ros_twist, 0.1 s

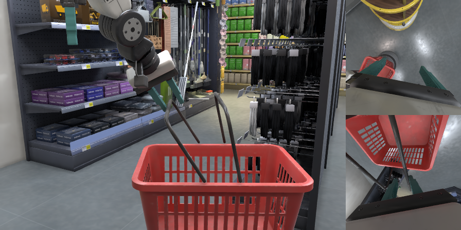R 763 26 793, 52 46 -72, -85 28 -44, 36. L 521 211 956, 0 0 -100, 0 100 0, 110. Camera 544 -754 943, 27 94 -22, 96 -28 -1

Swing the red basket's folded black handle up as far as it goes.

right_twist: {linear: {x: 0.170, y: -0.056, z: 0.059}, angular: {x: -0.11, y: -0.34, z: -0.03}}
right_gripper: {position: 0.036}
left_twist: {linear: {x: 0.000, y: 0.001, z: 0.000}, angular: {x: 0.00, y: 0.00, z: 0.00}}
left_gripper: {position: 0.110}
